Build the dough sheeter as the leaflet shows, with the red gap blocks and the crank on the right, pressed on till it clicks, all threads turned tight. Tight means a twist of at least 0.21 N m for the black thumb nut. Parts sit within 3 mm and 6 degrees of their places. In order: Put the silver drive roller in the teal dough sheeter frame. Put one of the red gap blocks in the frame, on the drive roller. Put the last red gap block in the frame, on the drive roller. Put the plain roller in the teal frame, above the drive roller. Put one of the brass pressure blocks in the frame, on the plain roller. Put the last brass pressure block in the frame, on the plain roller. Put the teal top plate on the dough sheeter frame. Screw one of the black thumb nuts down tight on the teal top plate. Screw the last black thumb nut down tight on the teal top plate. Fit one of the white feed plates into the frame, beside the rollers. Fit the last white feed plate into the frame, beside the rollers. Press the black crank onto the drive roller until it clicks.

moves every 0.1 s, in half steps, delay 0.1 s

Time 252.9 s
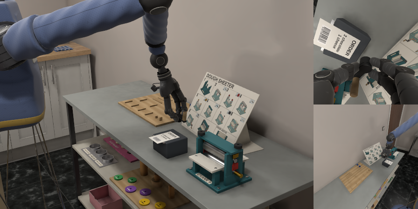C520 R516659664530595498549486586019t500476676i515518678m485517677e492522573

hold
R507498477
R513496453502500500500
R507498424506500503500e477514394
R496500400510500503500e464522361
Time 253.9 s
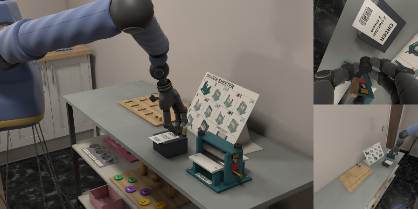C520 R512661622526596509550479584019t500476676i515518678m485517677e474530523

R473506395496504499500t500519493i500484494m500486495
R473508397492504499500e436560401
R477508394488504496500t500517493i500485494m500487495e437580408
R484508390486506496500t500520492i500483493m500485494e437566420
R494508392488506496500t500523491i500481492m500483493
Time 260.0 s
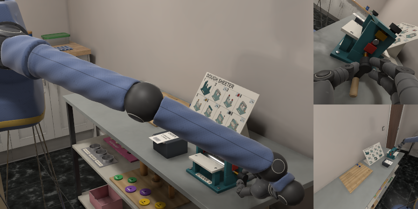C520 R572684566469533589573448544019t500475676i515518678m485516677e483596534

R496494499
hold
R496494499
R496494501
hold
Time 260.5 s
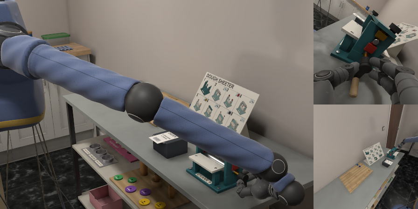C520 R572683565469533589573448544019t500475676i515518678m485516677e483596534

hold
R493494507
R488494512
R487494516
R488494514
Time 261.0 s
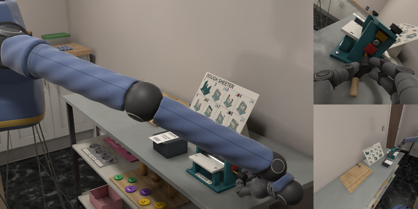C520 R571684567469533589573448544019t500475676i515518678m485516677e482594532

R490494515
R490494513
Rt500519493i500484494m500486495
R493494507t500521492i500482493m500484494
Rt500524490i500480492m500482492
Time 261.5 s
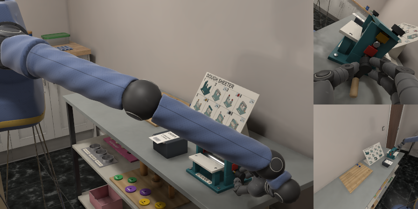C520 R570684569469533589573448544019t500476676i515517678m485516677e481592530

Rt500525490m500481492
hold
R495494503
R496494501
R498494500
R498494498
R499494496
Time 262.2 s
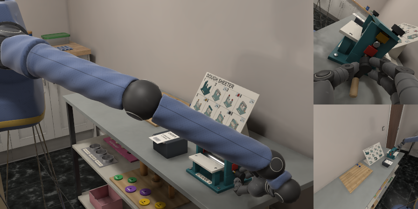C520 R570684569469533589573448544019t500476676i515517678m485516677e482593531

hold
R498494498
hold
R496494501500500500500
hold
R496494501
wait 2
R493494503
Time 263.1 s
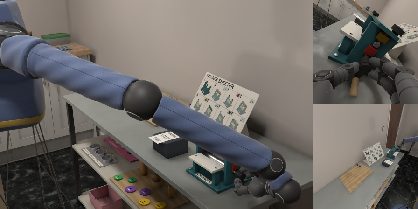C520 R570684569469533589573448545019t500476676i515517678m485516677e482593532

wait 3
Rt500517494i500486495m500488495
Rt500504499i500497499m500497499
Rt500499500i500501500m500501500
Rt500498500i500502500m500502500
R495496503t500497500i500503500m500503500
Rt500495500i500507500m500507500
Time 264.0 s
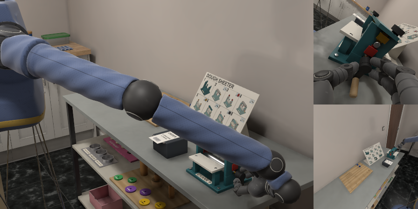C520 R570684569469533589573448544025t500472676i515520678m485519677e482593531

Rt500490500i500515500m500515501
Rt500493500i500512500m500513501
Rt500498500i500507499m500508500
Ri500501500m500502500
R499492496
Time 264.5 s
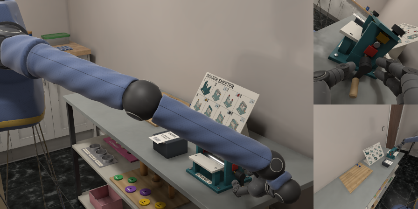C520 R570684569469533589573448544044t500466676i515532678m485532678e482593531

R505486479498502500500
R510480463
R511472455498500500500e506534527
R504468458494500497500t500494500i500506500m500506500e501514506
R493458467488500496500t500487500i500514500m500514500e490466470
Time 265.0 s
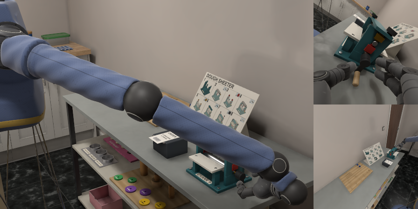C520 R573679558470536588573449546048t500464676i515534678m485534678e482593531

R481448477485500494500
R474444484483500493500
R473448490483500493500
R475452492483500493500
R473454492481500493500t500499500
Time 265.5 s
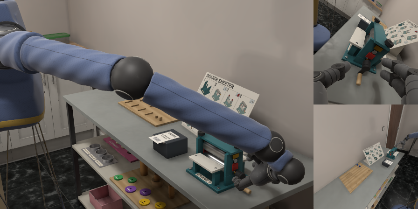C520 R567668555472549583571452552069t500454676i515545678m485545678e475567516

R471452492481500493500e490428488
R471448492481498493500e494432497
R473452494481498495500e497444504
R477458495482498495500e501460504
R482472495488498496500e505482509
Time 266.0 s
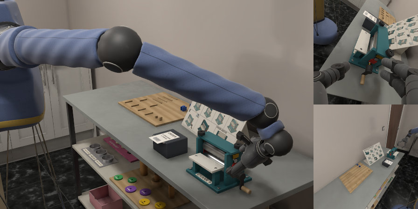C520 R561657552476564573568457559070t500453676i515546678m485545678e469548510

R490486499
hold
hold
hold
hold
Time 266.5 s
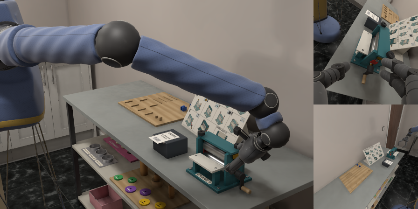C520 R560656552475565572567458561070t500453676i515546678m485545678e469547510

hold
hold
hold
hold
hold
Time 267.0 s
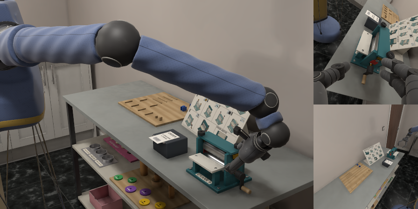C520 R560656551475565572567458561070t500453676i515546678m485545678e469547510

hold
hold
hold
hold
hold
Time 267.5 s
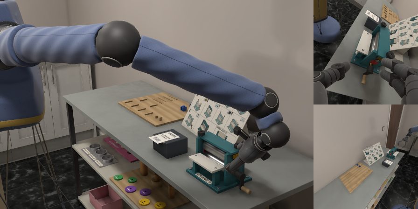C520 R560656552475565572567458561070t500453676i515546678m485545678e469547510

done
